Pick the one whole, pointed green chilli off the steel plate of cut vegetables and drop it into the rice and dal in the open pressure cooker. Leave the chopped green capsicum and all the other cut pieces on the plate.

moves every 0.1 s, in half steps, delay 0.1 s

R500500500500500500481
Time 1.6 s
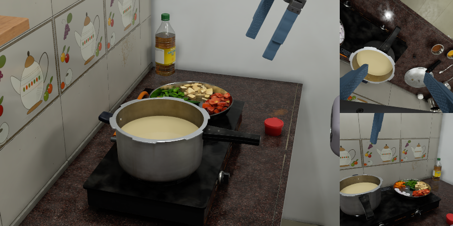C527 R553615551462592496516502401128e649565581

R498502504498504500500
R497506508494510498480
R495510514488518497500
R495516520484524495481
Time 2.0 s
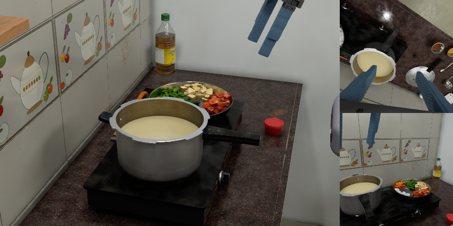C527 R552616553463593494508497400090e649565580

R494518524484526495500
R494518524482528495480
R492520527482530495500
R492520527482532495481
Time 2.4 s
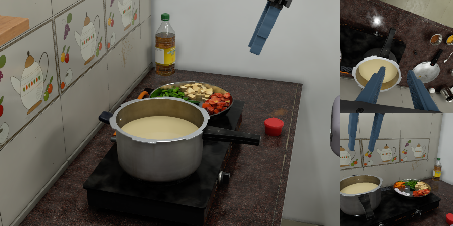C527 R550620558465593489486483402050e650565578

R492520527482530495500
R492520529482530495500
R492520529482530495500
R490520529482530497500
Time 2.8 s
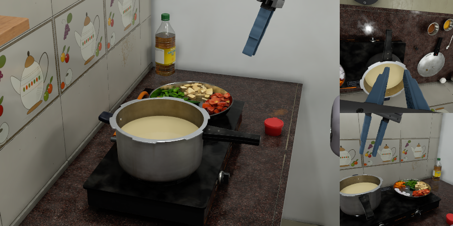C527 R548624564466592483463470412031e649565576

R490520529484532497500
R490520531484532497500
R488520531482530497500
R488520533482530497500
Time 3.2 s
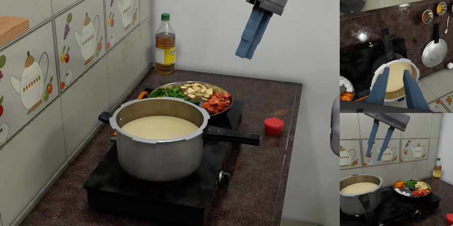C527 R546629571463591479443460428031e647565574

R486520535482530497500
R486518535482532497500
R486520535482532497500
R486522537482530499500
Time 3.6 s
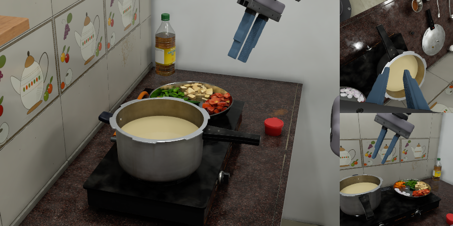C527 R543633579460588475427453451031e644565574

R487520539484530499500
R485520541484532499500
R485522541482532499500
R485522545482530499500
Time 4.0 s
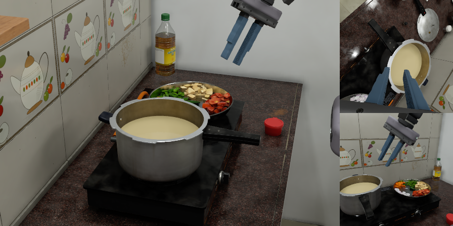C527 R539638588455585474417449477031e640564575

R485524547482530497500
R485524547482530497500
R483524549482530499500
R485524551482532499500
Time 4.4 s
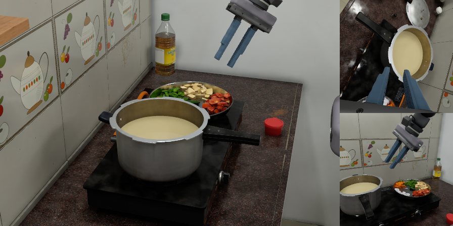C527 R536643599450582472414449504031e633564578

R486526553482532499500
R486528553482530499500
R486528555482530499500
R486530559482532497500
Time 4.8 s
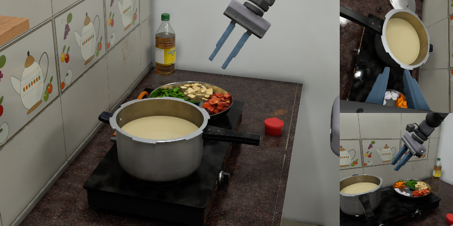C527 R533650610444578473418452531031e627565584

R488532561482530497500
R488532563482530499500
R488534563482532499500
R488536565482532499500
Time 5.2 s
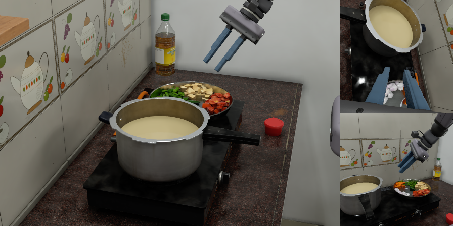C527 R530657624439576476428460557031e621568593

R490538567482530497500
R491540569482530497500
R493544571482530497500
R495548573484532497500
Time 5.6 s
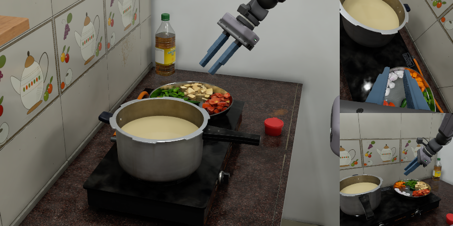C527 R528666639436574479442472577031e615573604

R497552574484532495500
R495554575482532495500
R495558575482530495500
R495562571482530495500
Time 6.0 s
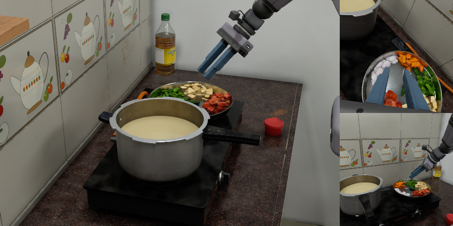C527 R527678656434574484462486591031e609582616

R492560561484528497500
R491554547486524497500
R490544531488516499500
R489534515492510499500
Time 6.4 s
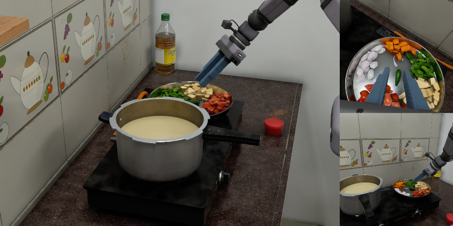C527 R525690666434574486478498598031e605592625

R492522505496506498500
hold
R500500500
hold
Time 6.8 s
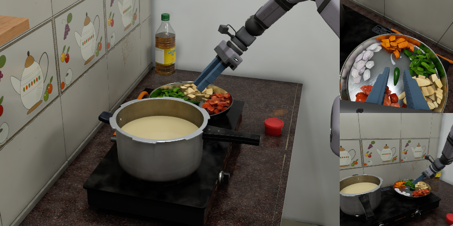C527 R524693667434574487481500598031e604594626

hold
R496510500
R488526499
R480538499
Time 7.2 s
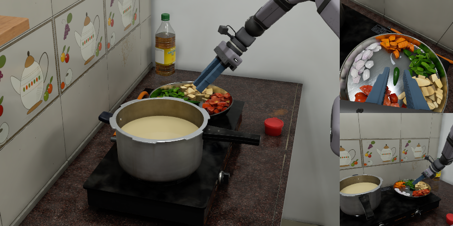C527 R522696667434574487481500598031e603596627

R476544502
R478542503
R482534499500500502496
R488524499
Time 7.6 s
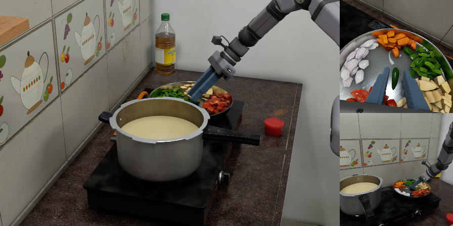C527 R518705667434574486480500598027e599603630

R492516501
hold
R500502500
R500500500500500500496
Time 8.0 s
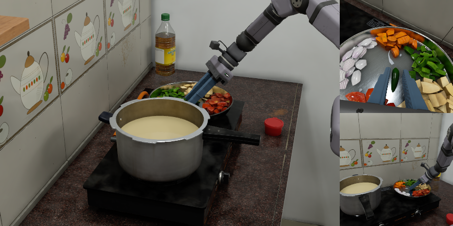C527 R517707667434573487481500598027e598605630

hold
R500500500500500500496
hold
R500500500500500500496
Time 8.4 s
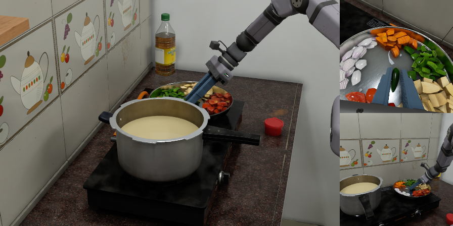C527 R517707667434573487481500598019e598605630

hold
R500500500500500500496
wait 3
R500482500500504498500
R500460496500508496500
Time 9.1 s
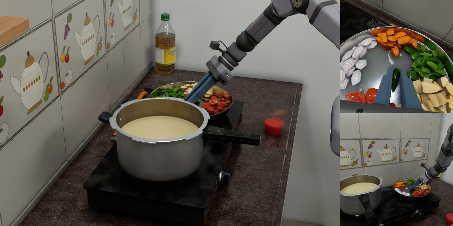C527 R517707667434574487481500598016e599603629

R497440486500510496500
R494428476500510496500
R489420463500512494500
R487416449500510494500
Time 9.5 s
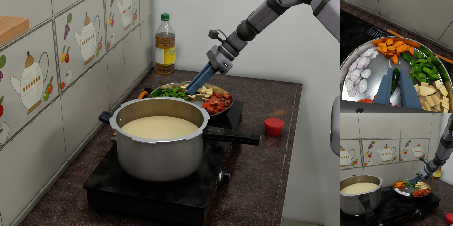C527 R516693664435576492489501599016e601590620

R482422435500508494500
R479432425500506496500
R477442419500504496500
R476448413500504496500
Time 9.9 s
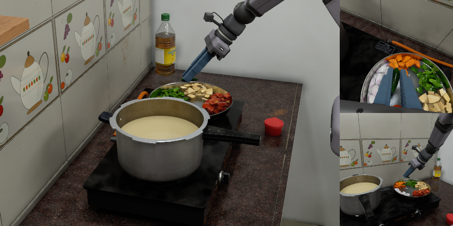C527 R512677651437578497495500600016e604581609

R474456408
R471462404
R471472404500502500500
R471480402
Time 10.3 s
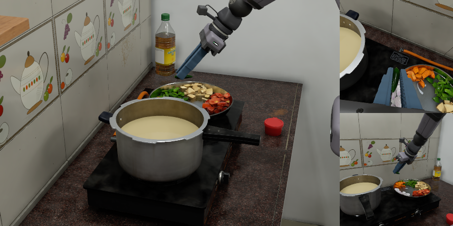C527 R506666628438579499497500600016e607573593

R471486398
R471494398500498502500
R471506400
R469516402498500504500
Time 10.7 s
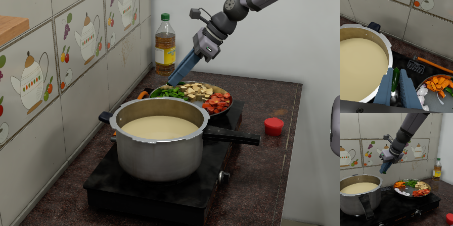C527 R500664605438578499498499600016e607571585

R469532404498502504500
R472544412498502504500
R479550431498504504500
R485548453498506504500
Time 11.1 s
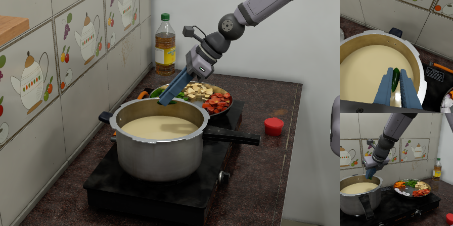C527 R494672585435576500499500600016e601574579

R490538471498504504500
R495530482500504502500
R497516492
hold
